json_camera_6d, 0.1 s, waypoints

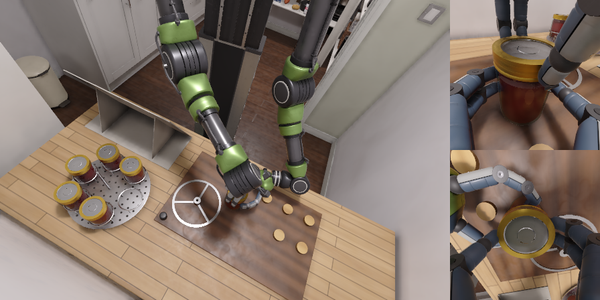R 48 147 747, -16 54 83, -57 63 -52, 63, tips 0 -40 145, 12 40 146, -12 41 146. L 48 168 788, -87 45 -20, -49 -77 41, 64, tips 0 40 145, 12 -41 147, -12 -41 147. Base. Camera 800, 15 -54 -83
{"right": {"position": [0.048, 0.147, 0.747], "rotation": [0.807, 0.554, -0.205, -0.569, 0.634, -0.524], "gripper": 0.063, "thumb": [0.000, -0.040, 0.145], "index": [0.012, 0.040, 0.146], "middle": [-0.012, 0.041, 0.146]}, "left": {"position": [0.048, 0.168, 0.788], "rotation": [-0.036, -0.453, -0.891, -0.493, -0.767, 0.410], "gripper": 0.064, "thumb": [0.000, 0.040, 0.145], "index": [0.012, -0.041, 0.147], "middle": [-0.012, -0.041, 0.147]}, "base": [0.000, 0.000, 0.000]}

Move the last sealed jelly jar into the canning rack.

{"right": {"position": [0.048, 0.148, 0.748], "rotation": [0.093, 0.843, -0.531, -0.984, -0.003, -0.177], "gripper": 0.049, "thumb": [0.000, -0.012, 0.137], "index": [0.012, 0.015, 0.142], "middle": [-0.012, 0.016, 0.142]}, "left": {"position": [0.047, 0.166, 0.789], "rotation": [0.001, -0.416, -0.909, -0.684, -0.664, 0.303], "gripper": 0.050, "thumb": [0.000, 0.030, 0.144], "index": [0.012, -0.029, 0.146], "middle": [-0.012, -0.029, 0.146]}, "base": [0.001, 0.000, 0.001]}
